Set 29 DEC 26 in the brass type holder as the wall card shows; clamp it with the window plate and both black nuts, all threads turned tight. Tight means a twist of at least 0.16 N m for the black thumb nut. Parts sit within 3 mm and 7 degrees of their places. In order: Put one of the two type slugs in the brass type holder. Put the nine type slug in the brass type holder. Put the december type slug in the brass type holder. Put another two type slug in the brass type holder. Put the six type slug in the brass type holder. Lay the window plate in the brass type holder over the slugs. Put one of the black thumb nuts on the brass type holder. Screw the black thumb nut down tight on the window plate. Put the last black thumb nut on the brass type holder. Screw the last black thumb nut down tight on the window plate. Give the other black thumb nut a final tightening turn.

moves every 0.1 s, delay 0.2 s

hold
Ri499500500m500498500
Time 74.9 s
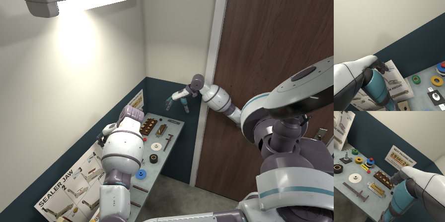C536 R520702525501600500403501523119t521486652i530630654m506630655e635708492 L435681423500600500597500476119t521513652i530370654m506370654e465648302

Ri497500500m500476498
Ri494500500m501446482
Ri493500499m502433454
Rm502452448
Rm502479463
hold
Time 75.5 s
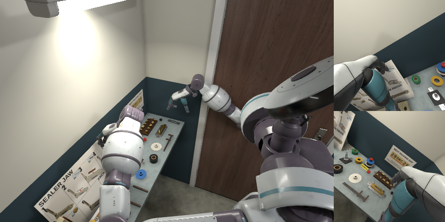C536 R520702525501600500403501523089t521486652i523627654m507565623e635708492 L435681423500600500597500476119t521513652i530370654m506370654e465648302

Rm501498492
Rm500500494
B500503497
B501510491
B502518482
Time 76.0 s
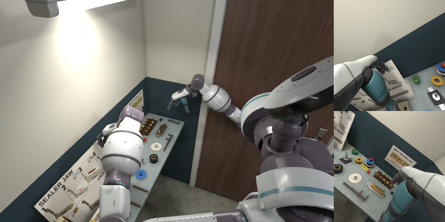C536 R520702525501600500403501523083t521486652i522625654m509555594e635708492 L435681423500600500597500476119t521513652i530370654m506370654e465648302

B503524476
B503527474
B503526476
B502520481
B501510489
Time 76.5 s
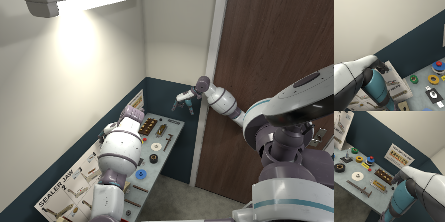C536 R527702520501600500405501530083t521486652i522625654m508555593e641708481 L436681424500600500595500470119t521513652i530370654m506370654e459648301

hold
hold
hold
hold
hold
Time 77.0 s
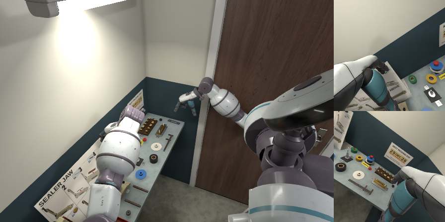C536 R532702518501600500406501533083t521486652i522625654m508555593e643708474 L437681425500600500594501467119t521513652i530370654m506370654e455648301

hold
hold
hold
hold
R499501501i499499500
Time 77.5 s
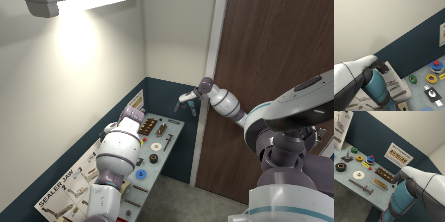C536 R531702518501600500406501533083t521486652i522625654m508555593e643708474 L437681425500600501594500467119t521513652i530370654m506370654e455648301

R494503503t500503501i499496500
R488507507500501500500t500507501i500493500
R484509510t500510501i500493499
R483510510500501500500t500511501i500493499
R483510510t500510500i500493499
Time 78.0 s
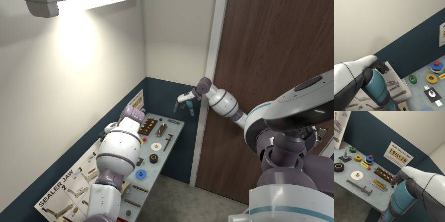C536 R529703519501600500406501534077t522489653i521619656m508555593e642707475 L437681425500600501594501467119t521513652i530370654m506370654e455648301

R484510509501502501500t500510500i500492500
R484509509t500511500i500490500
R484509509t500511500i500489500
R484510510500501500500t500511500i500489500
R484510511t500510500i500489500
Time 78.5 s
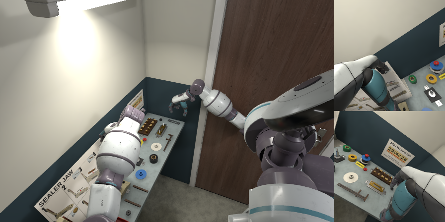C536 R519709525501600500407501536051t522508653i521604655m508555593e636707478 L437681425500600500594501467119t521513652i530370654m506370654e455648301

R484510510500501501500t500510500i501489500
R484509510501502501500t500509500i501489500
R484510510t500510500i501489500
R483509509501501500500t500510500i501495500
R483509510t500510500i501495500
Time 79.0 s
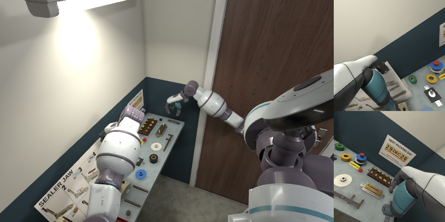C536 R511714531501600500408501538027t522523653i523587655m508555593e629706480 L437681425500600500594501467119t521513652i530370654m506370654e455648301

R484509510500501501500t500501499
R484509510500502501500t500508498i501487498m500500497
R484510509t500502500i500499500m500499500
R484510510501501500500t500503500m500500501
R484510510501501500500t500498501i500503501e483503499
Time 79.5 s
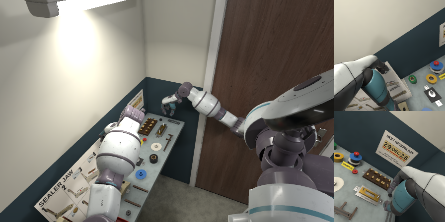C536 R502719536501600500409501540011t522534652i524575654m508555591e621706482 L437681425500600500594501467119t521513652i530370654m506370654e455648301

R483510509501501501500t501507498i501492498m500500498
R483509510501502501500t500501500i500501500m500499500
R484509510t500501500i499503500m500500501
R484509510t499498501i499506501m500500501
R484510510500501500500
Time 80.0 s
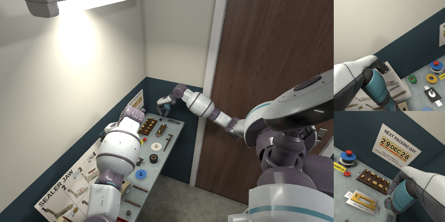C536 R493724541501600500409500542007t522537652i524576654m508554592e612707482 L437681425500600500594501467119t521513652i530370654m506370654e455648301

R484510510
R483509509501501501500
R484509509501502501500
R484510510
R484510510
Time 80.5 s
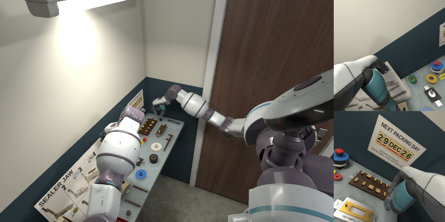C536 R485729546501600500410500544011t521536653i523580655m508554593e603706483 L437681425500600500594501467119t521513652i530370654m506370654e455648301

R486513508501501501500
R489516506
R493517504500501500500
R496515503
R499511501
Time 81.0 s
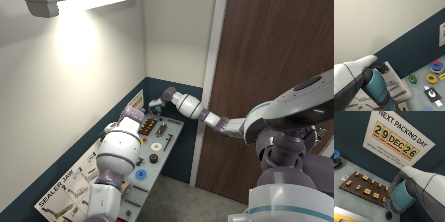C536 R477737551500600500411500546011t521536653i523580655m508554593e595706482 L437682425500600500594500467119t521513652i530370654m506370654e455648301

R500506500
hold
hold
hold
R501507500
R501512500501500500500
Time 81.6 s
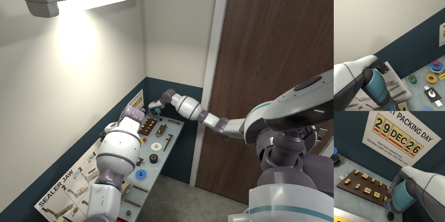C536 R476741552500600500411500546011t521536653i523580655m508554593e594707481 L437681425500600500594501467119t521513652i530370654m506370654e455648301

R501514499
R500511500
R500508500
R500505500
hold
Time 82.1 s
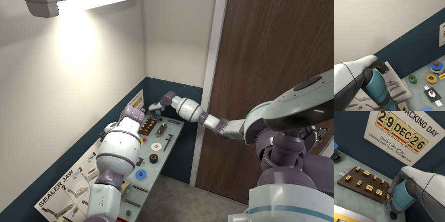C536 R477746551500600501411500546011t521536653i523580655m508554593e594708480 L437681425500600500594500467119t521513652i530370654m506370654e455648301

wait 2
Rt500503500i500498500
Rt500505500i500496500
hold
Rt500504500i500496500
Rt500504500i501496500
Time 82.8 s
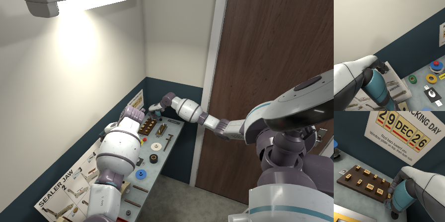C536 R477747551500600501411500546009t521537653i523579655m508554593e594708480 L437681425500600500594500467119t521513652i530370654m506370654e455648301

Rt500504500i501496500
Rt500499500i500500501
Rt500504498i500496498m500500499
Rt501510497i501490497m500500496
Rt501514496i502487495
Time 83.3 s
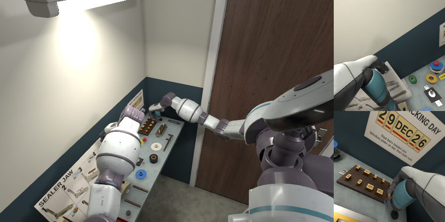C536 R477747551500600501411500546002t522542653i524574655m508554593e594708480 L437681425500600500594501467119t521513652i530370654m506370654e455648301

R500495500m500500496
R500487500i502487496m500500496
R501479499m500500496
R501476497t502513496m500500496
R505478488m500500496
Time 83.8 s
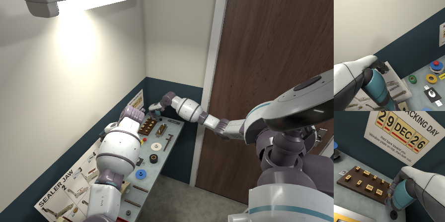C536 R477745551500600501411499546000t521544653i524572654m509554588e595708480 L437681425500600500594500467119t521513652i530370654m506370654e455648301

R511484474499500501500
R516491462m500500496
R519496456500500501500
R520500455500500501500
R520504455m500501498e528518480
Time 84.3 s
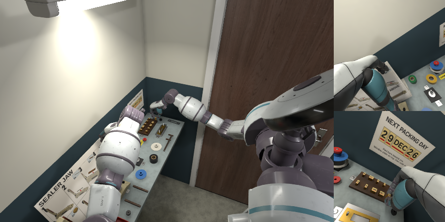C536 R481735541499600501411498546000t521544653i524572655m509555582e602710479 L437682425500600500594500467119t521513652i530370654m506370654e455648301

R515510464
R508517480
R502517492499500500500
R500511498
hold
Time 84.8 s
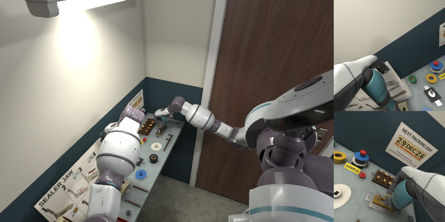C536 R489737522497600502411497546000t521544653i524572655m509556579e615718470 L437681425500600501594500467119t521513652i530370654m506370654e455648301

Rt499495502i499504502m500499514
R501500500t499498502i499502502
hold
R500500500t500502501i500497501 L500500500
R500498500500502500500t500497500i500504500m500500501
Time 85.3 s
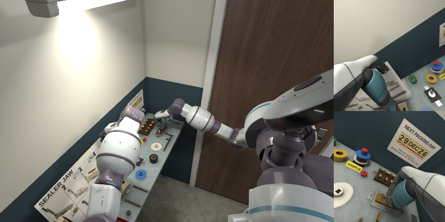C536 R489741521497600501411497546000t521547652i525568654m509554589e616718469 L437681425500600500594501467119t521513652i530370654m506370654e455648301

R503493500501510497500t500493500i499507499
R507489499501519494500t500491500i499511500
R507491498501524493500i499507500
R505496497501526493500
R503499497502526492500t500499500
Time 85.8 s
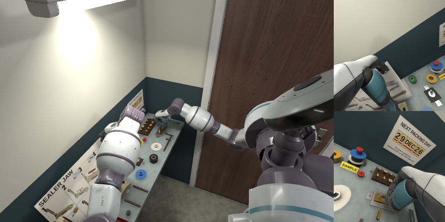C536 R490739522500600502416499555000t521544653i524572655m509554593e613719468 L437681425500600500594500467119t521513652i530370654m506370654e455648301

R502500497502526492500
R503501498502526492500
R504502497501526492500
R504502497501526491500
R504502497502526491500
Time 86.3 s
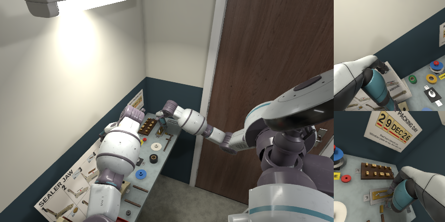C536 R494737520514599500455506589006t521539653i524577655m509554593e600723464 L437681425500600500594500467119t521513652i530370654m506370654e455648301

R503502497502526491500
R503502498501525492500e461502484
R502501500501521493500e452510462
R501502499501516494500e450512452
R501502497501513495500e456507457
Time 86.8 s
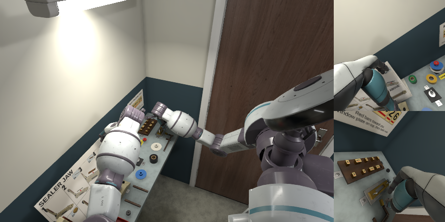C536 R497738519526596492502507600006t521539653i524577655m509554593e583723458 L437681425500600500594501467119t521513652i530370654m506370654e455648301

R502503497502513494500e461502464
R503507498502518493500e455496463
R504511499502522492500e450490464
R502514498501522492500e454486471
R500515498502519492500e463485481
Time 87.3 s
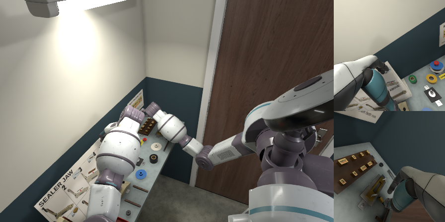C536 R498739518530594485532505595006t521539653i524577655m509554593e559726436 L437681425500600500594501467119t521513652i530370654m506370654e455648301

R499510499502512495500e479490491
R499504500e493496497
R501501500
hold
hold
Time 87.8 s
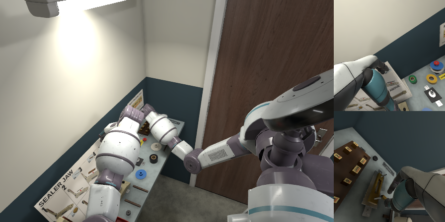C536 R499744518533592478557500582006t521539653i524577655m509554593e543720428 L437681425500600500594500467119t521513652i530370654m506370654e455648301

hold
R500506500499499500500
R500511500499497500500
R500512500
R500509500
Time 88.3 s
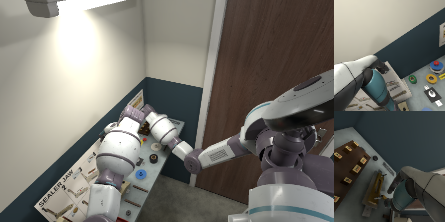C536 R499745518533592478556500583006t521539653i524577655m509554593e543721427 L437681425500600501594500467119t521513652i530370654m506370654e455648301

hold
R500502500
hold
hold
hold
R500501500
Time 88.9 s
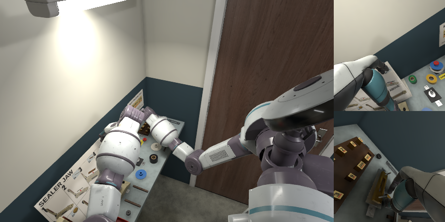C536 R499749518534591478554500584006t521539653i524577655m509554593e544722427 L437681425500600500594500467119t521513652i530370654m506370654e455648301

R500503500
hold
R500500500
hold
hold
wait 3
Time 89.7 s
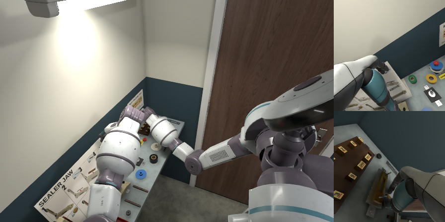C536 R499750518534591478554500584006t521539653i524577655m509554593e545722427 L437681425500600500594500467119t521513652i530370654m506370654e455648301

Rt500501500
Rt500504500i500496500
Rt500505500
Ri501495500
Rt500504500i501495500
Rt500504500i501495500
Rt500504500i501494500
Rt500500499i500498499
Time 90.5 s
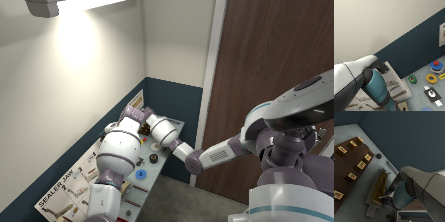C536 R499750518534591478554500584000t521544653i524573655m509554593e545722427 L437681425500600500594501467119t521513652i530370654m506370654e455648301

Rt501504499i501494498m500500499
Rt501508497i501491496m500499496
Rt501510497
R500495500501500502500t501508497m500500496
R501488500503500505500t501504499i501496499m500500496
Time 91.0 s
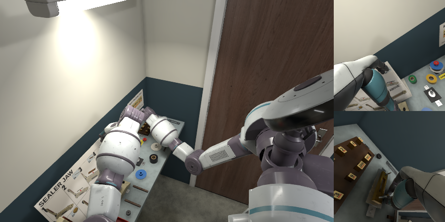C536 R499750518534591478554500584000t521546653i524570655m509554591e545722427 L437681425500600500594500467119t521513652i530370654m506370654e455648301

R504486501505499508500t501503499m500500496
R507488501506499510500m500500496
R508493501507499512500
R507496501508499514500i500496499m500501498
R508498502508499515500
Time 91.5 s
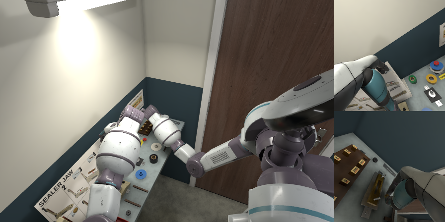C536 R500745518524596484553500584000t521546653i525570655m509554585e547725423 L437681425500600500594500467119t521513652i530370654m506370654e455648301

R508498502508499516500
R509499503509499516500e527516486
R510500503509499515500t501505499i501495498e536518492
R510500503509499515500t501506499i501494498m500500498e536517491
R510499503509499516500t501507498i501493498m500501497e536515490
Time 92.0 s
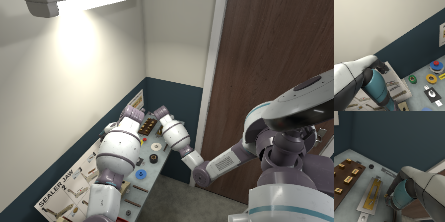C536 R502744520499600497551503586000t521546653i524570655m509555583e557732414 L437681425500600501594500467119t521513652i530370654m506370654e455648301

R509500502508499516500t501508498i501492498e541515493
R509500503509499515500t501509497i501491497m500501498e546514497
R509501503509498515500i502490496e549512498
R510500503508498516500t502509497m500500499e550510498
R510500503508499517500e551508499
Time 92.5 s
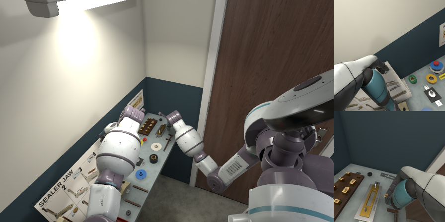C536 R506743522469594515549502587000t521546653i524570655m509556580e578740411 L437681425500600501594500467119t521513652i530370654m506370654e455648301

R510502503509499516500i501491497e552506499
R509502504509498516500e552503499
R508501503509498516500e551501500
R508502503509499516500e549499500
R508504502508499516500e546497498
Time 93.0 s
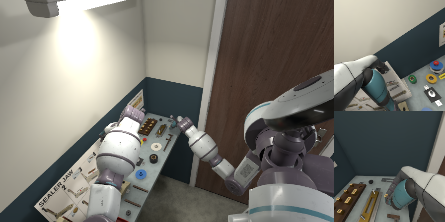C536 R510743524444578527546502589000t521547653i524570654m509556579e605744410 L437681425500600501594500467119t521513652i530370654m506370654e455648301

R506504503509498517500e541496497
R506507503509498516500e537495495
R507514501508499515500e530496492
R504514501508499514500t502507498i501492498e520498490
R502514500505499509500t502508497i501491497e513498494
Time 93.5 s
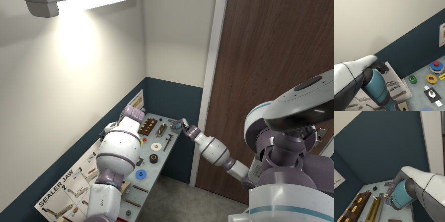C536 R513744526424554536543501590000t521547653i524570655m509556579e628742409 L437682425500600500594500467119t521513652i530370654m506370654e455648301

R501508500t502509497e509498501
Re504498504
Rt502506498i501494498
Rt502503499i501497499
Rm500499502
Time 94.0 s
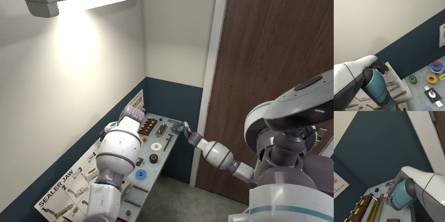C536 R513747526417540538542500591000t521546652i524570655m509556579e634741408 L437681425500600501594501467119t521513652i530370654m506370654e455648301

hold
R500503500499500501500i500496499m500499503e503499504
R500506500497500501500e507498509
R500507501496500501500e509496512
R500505501496500501500e509496513
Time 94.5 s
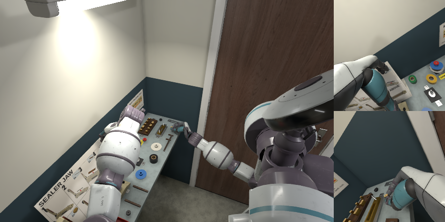C536 R513748526417540538542501591000t522546652i525570655m509555581e635741409 L437681425500600500594500467119t521513652i530370654m506370654e455648301

R500503501t501504499e506497509
hold
hold
hold
hold
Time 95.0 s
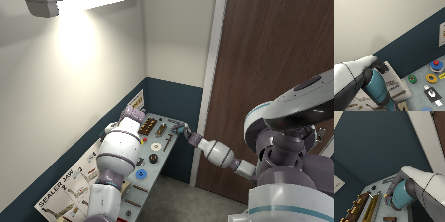C536 R514751526416540536542506591000t522546652i524570655m509555582e638740413 L437682425500600500594500467119t521513652i530370654m506370654e455649301

R500501500
R500502500
R500504500
R500504500
R500500500
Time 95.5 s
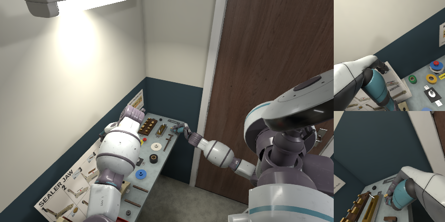C536 R513751526416541536542506591000t522546652i524570655m509555582e638740413 L437681425500600500594501467119t521513652i530370654m506370654e455648301

hold
Rt500504499
hold
hold
hold
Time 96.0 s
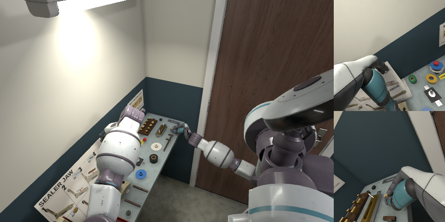C536 R513751526416541536542506591000t522546653i524570655m509555582e638740413 L437681425500600500594500467119t521513652i530370654m506370654e455648301

Rt500504499
Rt500502500i500498500
Rt500499500i500501500
hold
Rt500499500
Rt500499500i500501500
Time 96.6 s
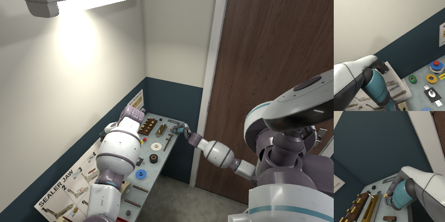C536 R513751526416541536542506591000t522545653i524571655m509555582e638740413 L437681425500600500594501467119t521513652i530370654m506370654e455648301

Rt500498500i499502500
Rt500495500i499506500m500500501
Rt500493500i499508500m500500503
hold
Rm500500503
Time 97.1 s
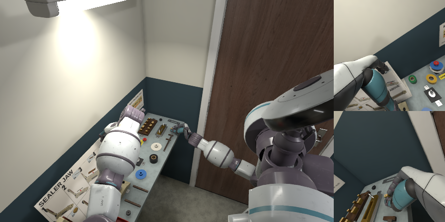C536 R513751526416541536542506591001t522542653i524574655m509555582e638740413 L437681425500600500594500467119t521513652i530370654m506370654e455648301

Ri500501500m500500503
hold
R500494500500499499500m500500503
R500484500501498498500m500500503
R500479501502495496500
R500480501503492493500m500500503
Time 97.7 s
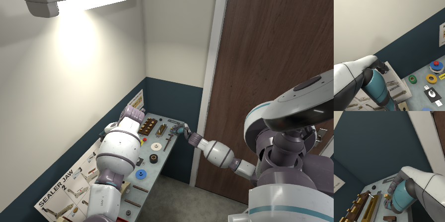C536 R513751526416541536541505591010t522537653i523580655m509555588e639740414 L437681425500600500594500467119t521513652i530370654m506370654e455648301

R501483502504489491500e532477546
R500484502504486489500m500500502e536470553
R500485502504485488500e534464556
R499484502505485488500e531460557
R499485502505485488500
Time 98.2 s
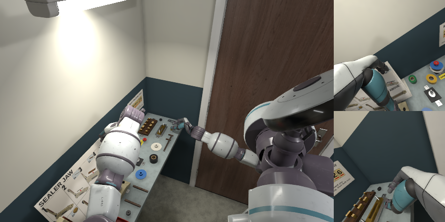C536 R514742527417549528529496595010t522537653i523580655m509554592e651731432 L437681425500600501594500467119t521513652i530370654m506370654e455649301

R499487501504485488500
R498487501503489491500
hold
hold
hold
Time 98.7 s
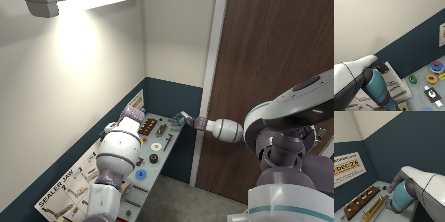C536 R513734527425565511500484599010t522537653i523580655m509554592e663710459 L437681425499600501594501467119t521513652i530370654m506370654e454648301

hold
R500500501
hold
R500500501
R500500501
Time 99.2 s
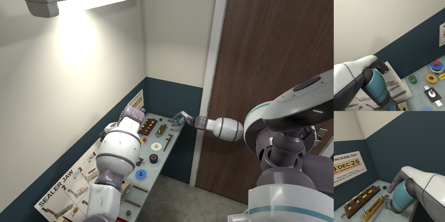C536 R513734527425566510499484599010t522537653i523580655m509554592e664709460 L437681425500600501594501467119t521513652i530370654m506370654e454649301

hold
hold
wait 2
R500500501501499499500
R500501502502499498500e500500500
R500503504502499496500e496503499
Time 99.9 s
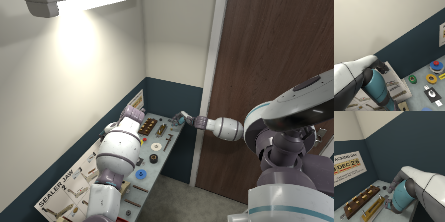C536 R513734527425566510499484599010t522537653i523580655m509554592e664709460 L437681425500600500594500467119t521513652i530370654m506370654e454649301

R500504505502499494500e493505499
R500504506502498492500e492505500
R500505507502497491500e491506500
R500505508503497489500e489506501
R500507508503496488500e487507501
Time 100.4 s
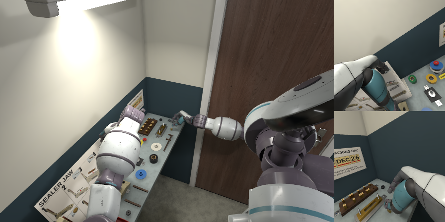C536 R514736529431572510495481598010t522537653i523580655m509554592e661710460 L437682425500600500594500467119t521513652i530370654m506370654e455648301

R499505507503495487500e486508500
R500506506503493486500e485508500
R499506506503492486500e485508500
R499507505502490485500e482508501
R498506503502489485500e481508501
